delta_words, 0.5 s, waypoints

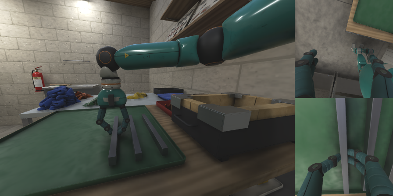R -114 180 316, 0 100 1, 97 0 25, 10, tips 0 -13 145, 12 14 147, -12 14 146. L -414 -94 -74, 0 100 0, 90 0 44, 126, tips 0 75 145, 12 -74 147, -12 -74 147. Base. Head -26 12. Camera 209, 0 20 98, 100 0 0

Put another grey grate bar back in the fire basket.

R right 20 up 97 away 2 cw 10 tipright 2 close 10t500532480i500472486m500474487 L near 1 B500500500 E500500
